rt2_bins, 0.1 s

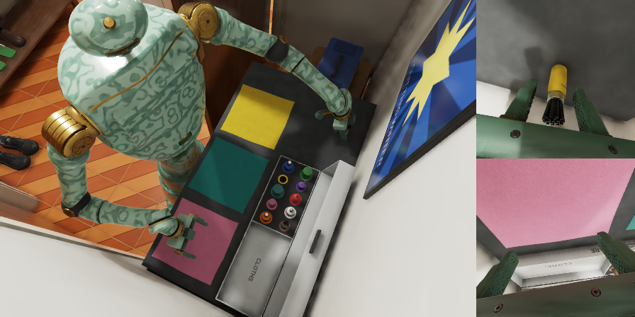R 379 -218 92, 44 18 -88, -38 92 -1, 110. L 522 500 49, 34 13 -93, -39 92 -1, 50. Base. Camera 635 -207 1299, -27 24 -93, 75 66 -5

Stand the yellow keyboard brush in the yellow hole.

0 128 128 128 128 128 128 0 128 128 128 128 128 128 139 128 128 128
